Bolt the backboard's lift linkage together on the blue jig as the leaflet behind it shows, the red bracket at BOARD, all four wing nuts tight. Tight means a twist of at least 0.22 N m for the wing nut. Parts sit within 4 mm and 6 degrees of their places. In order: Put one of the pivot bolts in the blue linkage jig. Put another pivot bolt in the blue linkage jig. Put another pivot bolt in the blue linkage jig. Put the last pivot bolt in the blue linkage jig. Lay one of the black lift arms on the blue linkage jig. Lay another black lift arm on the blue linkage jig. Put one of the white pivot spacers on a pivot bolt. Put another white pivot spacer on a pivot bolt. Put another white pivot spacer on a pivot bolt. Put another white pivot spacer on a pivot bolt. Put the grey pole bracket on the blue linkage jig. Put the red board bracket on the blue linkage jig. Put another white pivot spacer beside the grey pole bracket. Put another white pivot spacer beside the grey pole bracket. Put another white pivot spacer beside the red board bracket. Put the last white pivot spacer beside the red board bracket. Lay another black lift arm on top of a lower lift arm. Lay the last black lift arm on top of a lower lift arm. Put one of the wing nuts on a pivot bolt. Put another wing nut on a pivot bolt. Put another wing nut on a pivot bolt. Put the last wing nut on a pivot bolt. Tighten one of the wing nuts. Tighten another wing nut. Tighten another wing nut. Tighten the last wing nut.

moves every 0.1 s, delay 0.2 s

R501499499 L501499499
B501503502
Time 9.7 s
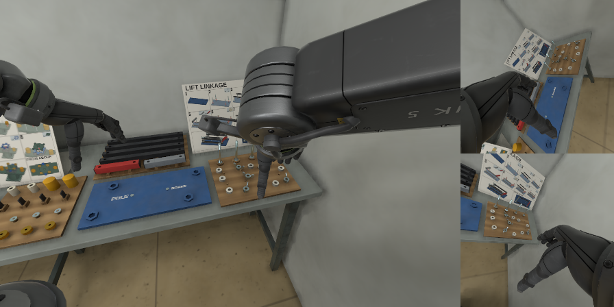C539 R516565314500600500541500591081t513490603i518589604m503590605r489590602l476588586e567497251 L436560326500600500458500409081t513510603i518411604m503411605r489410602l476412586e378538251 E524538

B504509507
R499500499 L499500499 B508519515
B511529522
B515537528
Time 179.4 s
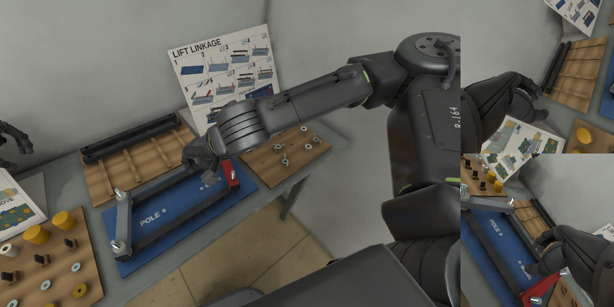C551 R484598316499600499418500557033t513516605i520562605m505561605r491534555l482533548e577542320 L391581312500600500502500400027t512481605i520441605m506441606r492466555l483468550e372537215 E480550

R571509545
R571510544501500499500l501500501
R572512543
R572514542
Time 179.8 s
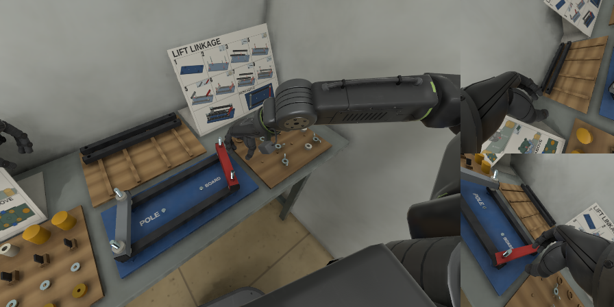C551 R508600333499600499418500557033t513516605i520562605m505561605r491534556l482533549e601547304 L391580312500600500502500400027t512481605i520441605m506441606r492466555l483468550e372537216 E480550

R572516541
R573518540
R572520538
R571524536
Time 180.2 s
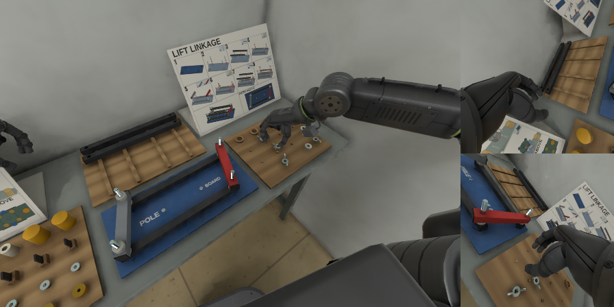C551 R532605347499600499418500557033t513516605i520562605m505561605r491534556l482533550e611552291 L391580312500600500502500400027t512481605i520441605m506441606r492466555l483468550e372537216 E480550

R566529532
R559534527
R542534518e497501508
R524530510e496501509
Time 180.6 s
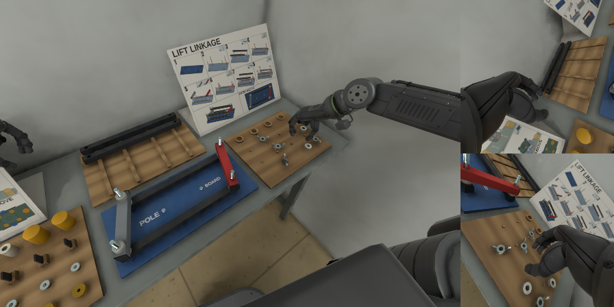C551 R553611359499600499418500557033t513516605i520562605m505561605r491534556l482533550e614554287 L391580312500600500502500400027t512481605i520441605m506441606r492466555l483468550e372537216 E480550

R510519504e496500508
Re497501504
hold
R499500499
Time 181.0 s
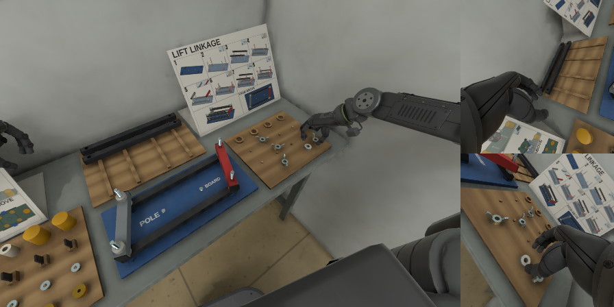C551 R567623365499600499418500557033t513516605i520562605m505561605r491534556l482533550e613555289 L391581312500600500502500400027t512481605i520441605m506441606r492466555l483468550e372537216 E480550

hold
hold
hold
hold
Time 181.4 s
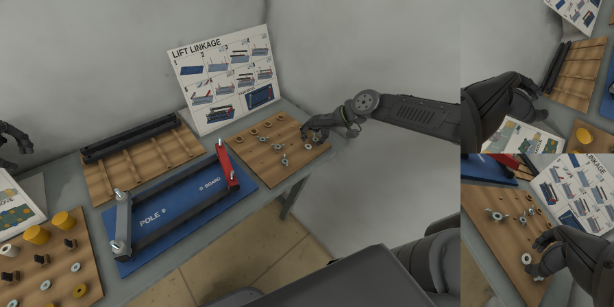C551 R567624365500600500418500557033t513516605i520562605m505561605r491534556l482533550e612555289 L391581312500600500502500400027t512481605i520441605m506441606r492466555l483468550e372537216 E480550

R498499499
hold
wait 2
R499504499
R498510499
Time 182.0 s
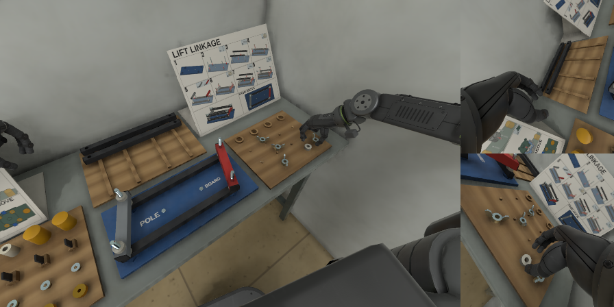C551 R567624365500600500418500557033t513516605i520562605m505561605r491534556l482533550e612555289 L391581312500600500502500400027t512481605i520441605m506441606r492466555l483468550e372537216 E480550

R498514499
R498515499
R499512499
R500510498
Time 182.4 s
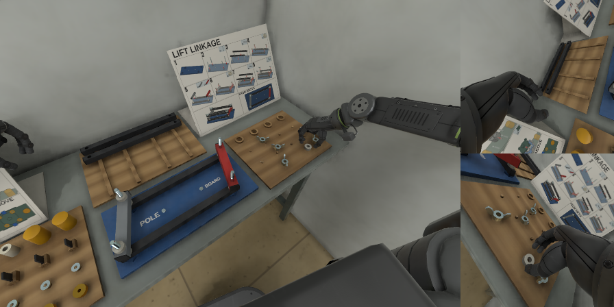C551 R566628365500600499418500557033t513516605i520562605m505561605r491534556l482533550e612556290 L391581312500600500502500400027t512481605i520441605m506441606r492466555l483468550e372537216 E480550

hold
R500502499
hold
hold
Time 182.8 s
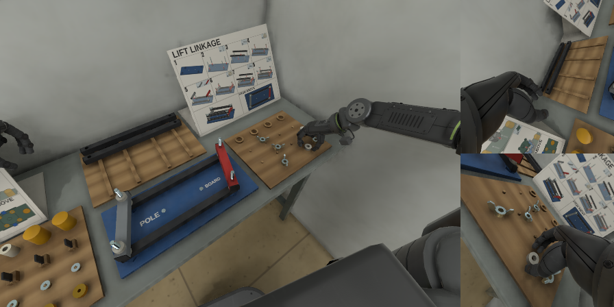C551 R566631365500600500418500557033t513516605i520562605m505561605r491534556l482533550e611557291 L391581312500600500502500400027t512481605i520441605m506441606r492466555l483468550e372537216 E480550

R500500499t500504500i500497500m500497500
R500501499t500507500i500495500m500495500
Ri500495500
Rt499506500i500495500m500495500
Rt499506499i500495500m500495500
Rt500506499i500495500m500495500
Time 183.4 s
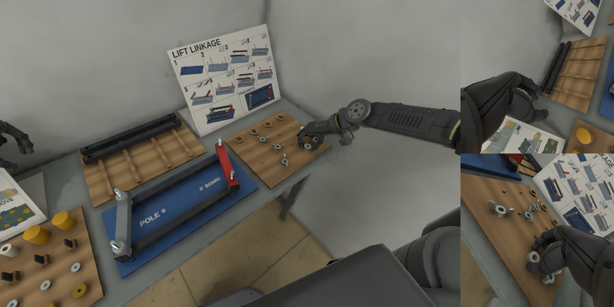C551 R566631365500600500418500557024t513521605i520557605m505557605r491534556l482533550e611557292 L391581312500600500502500400027t512481605i520441605m506441606r492466555l483468550e372537216 E480550

Rt500502499i500495500m501500500
Rt500503499i499499499m500499499
Rt500508498i499497499m500497499r500500499
Rt501512497m500494498r500500497l500500498
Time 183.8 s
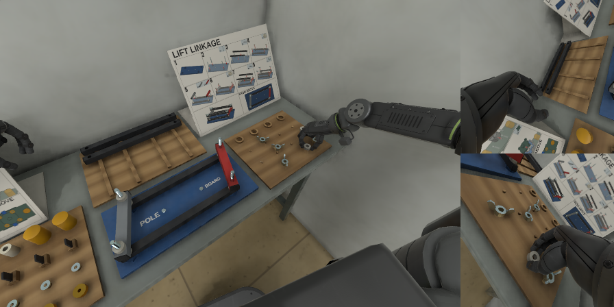C551 R566631365500600500418500557018t513523605i521553606m505555606r491534556l482533550e611557292 L391581312500600500502500400027t512481605i520441605m506441606r492466555l483468550e372537216 E480550

Rt501510497m500495498
Rt501508498
Rt500508498r500500498l501500498
Rm500496499r500500498
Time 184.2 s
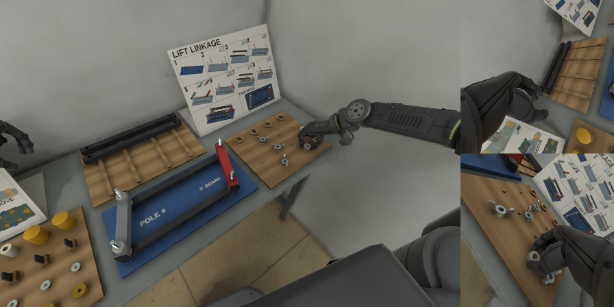C551 R566632365500600500418500557017t513524604i520553605m505555605r491534554l482533549e611557292 L391581312500600500502500400027t512481605i520441605m506441606r492466555l483468550e372537216 E480550

hold
R501500499r500500498l500500498
hold
hold
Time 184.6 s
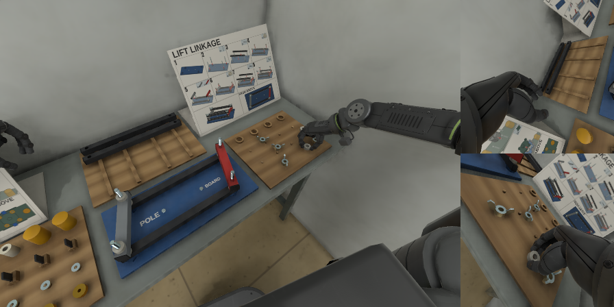C551 R566632365500600500418500557017t513524604i520553605m505555605r492533551l483533546e611557292 L391581312500600500502500400027t512481605i520441605m506441606r492466555l483468550e372537216 E480550

Rt500509498i499496499m500495498r500501498l500501499
Rt501510498i499495499m500494498
Rt501511497i499495498l500501499
R498491499r500501499l500501499
R494474498r500501499
R481458496l500501499
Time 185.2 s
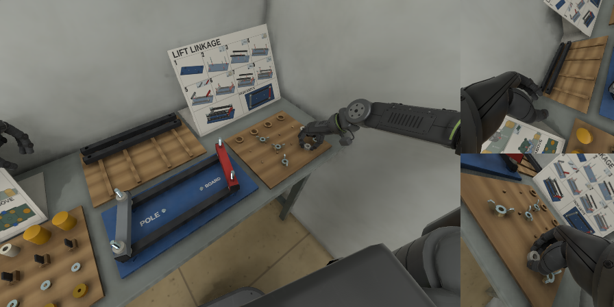C551 R566632365500600500418500557017t513524605i520553605m505555605r492534549l482534544e611557292 L391581312500600500502500400027t512481605i520441605m506441606r492466555l483468550e372537216 E480550

R464450493t500507498i499497499m500495498r500501499
R448452490t500508498i499496499
R438458488t500510498m500494498e491488514 Le500500500
R432465487t500511497i499495499
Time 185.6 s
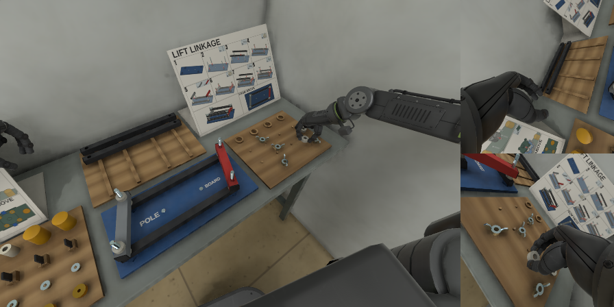C551 R559619364500600500418500557017t513524604i520553605m505555605r492535548l482535543e612555289 L391581312500600500502500400027t512481605i520441605m506441606r492466555l483468550e372537216 E480550

R430470486
R428474486
R426478485
R425482485e465483536
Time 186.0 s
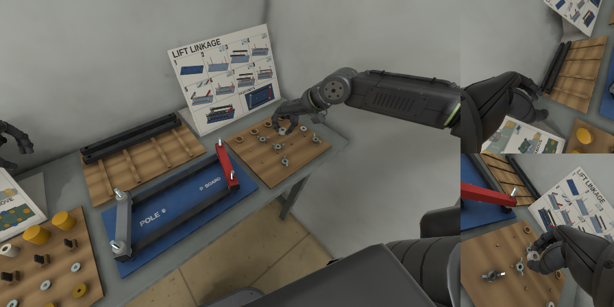C551 R539608361501600500418501557017t513524605i520553605m505555605r492536547l482535543e609551295 L391581312500600500502500400027t512481605i520441605m506441606r492466555l483468550e372537216 E480550

R424485485e457481538
R427489485
R432494486
R444500488
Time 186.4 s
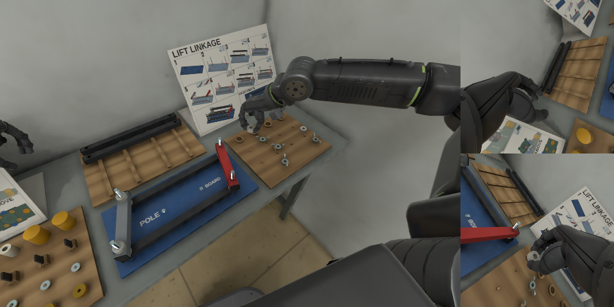C551 R510601355501600500418501557017t513525604i520553605m506555605r492536547l482535543e597545307 L391581312500600500502500400027t512481605i520441605m506441606r492466555l483468550e372537216 E480550

R462508491
R479511494
R492508497
Rt500507498i500497499m499495498
